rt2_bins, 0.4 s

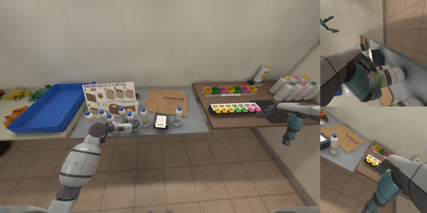R 402 -506 1123, -7 0 -100, 100 0 -7, 119, tips 21 -14 152, 30 130 154, 6 130 155. L 610 206 873, 85 -19 -50, 23 97 1, 43, tips 22 -20 153, 34 -85 155, 9 -82 155. Base. Head 0 46. Camera 134 0 1531, 70 0 -72, 0 -100 0

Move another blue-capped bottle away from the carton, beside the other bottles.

0 128 128 128 128 128 128 0 128 128 128 128 128 128 128 128 128 128 128 121 128 128 128 195 128 128 128 128 128 128 128 128 128 128 128 128 128 128
